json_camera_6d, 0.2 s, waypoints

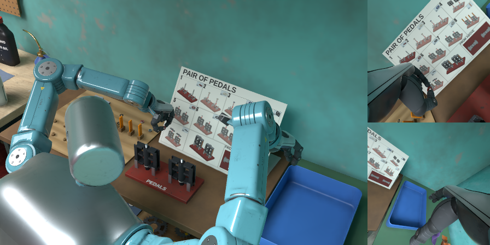R 213 107 1031, -1 80 60, 83 -33 45, 96, tips 15 -12 123, 21 106 124, 4 106 125. L -70 22 1510, -1 79 61, -63 47 -62, 4, tips 17 -33 107, 18 -59 108, 6 -45 64. Base. Camera 1067, 1 -80 -60
{"right": {"position": [0.213, 0.107, 1.031], "rotation": [-0.559, -0.506, 0.656, 0.829, -0.331, 0.451], "gripper": 0.096, "thumb": [0.015, -0.012, 0.123], "index": [0.021, 0.106, 0.124], "middle": [0.004, 0.106, 0.125]}, "left": {"position": [-0.070, 0.022, 1.510], "rotation": [0.780, 0.385, -0.492, -0.625, 0.470, -0.623], "gripper": 0.004, "thumb": [0.017, -0.033, 0.107], "index": [0.018, -0.059, 0.108], "middle": [0.006, -0.045, 0.064]}, "base": [0.000, 0.000, 0.000]}

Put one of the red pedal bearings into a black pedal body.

{"right": {"position": [0.213, 0.108, 1.031], "rotation": [-0.572, -0.504, 0.648, 0.820, -0.341, 0.459], "gripper": 0.096, "thumb": [0.015, -0.012, 0.123], "index": [0.021, 0.106, 0.124], "middle": [0.004, 0.106, 0.125]}, "left": {"position": [-0.050, 0.052, 1.471], "rotation": [0.779, 0.388, -0.492, -0.627, 0.468, -0.623], "gripper": 0.000, "thumb": [0.018, -0.035, 0.105], "index": [0.018, -0.057, 0.106], "middle": [0.006, -0.045, 0.064]}, "base": [0.000, 0.000, 0.000]}
